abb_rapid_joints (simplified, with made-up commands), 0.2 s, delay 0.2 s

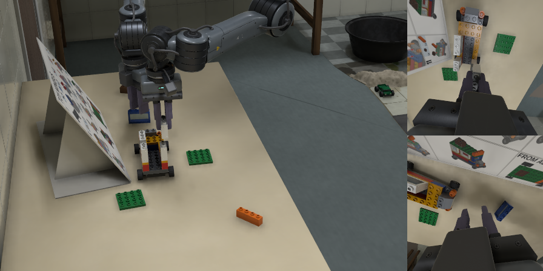R joints -20 14 -33 109 -2 -85 51, 239 -100 106, 0 0 -100, -24 -97 0, 29. L joints -3 -7 -12 96 -64 -98 -65, 352 69 154, 1 0 -100, -65 76 0, 14. Torso joints 698. Base. Camera 1465 939 925, -72 -49 -50, -55 84 -3
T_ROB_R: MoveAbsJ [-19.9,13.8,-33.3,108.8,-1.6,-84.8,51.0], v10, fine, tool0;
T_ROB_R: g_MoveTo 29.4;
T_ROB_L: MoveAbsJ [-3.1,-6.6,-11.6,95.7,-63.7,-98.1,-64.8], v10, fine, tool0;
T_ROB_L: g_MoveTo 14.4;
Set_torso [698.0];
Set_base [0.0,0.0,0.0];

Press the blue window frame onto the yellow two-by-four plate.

T_ROB_R: MoveAbsJ [-26.7,16.3,-31.6,111.0,6.5,-80.0,59.5], v150, fine, tool0;
T_ROB_L: MoveAbsJ [0.2,2.7,-29.5,89.8,-57.6,-87.3,-51.0], v400, fine, tool0;
T_ROB_L: g_MoveTo 0.0;
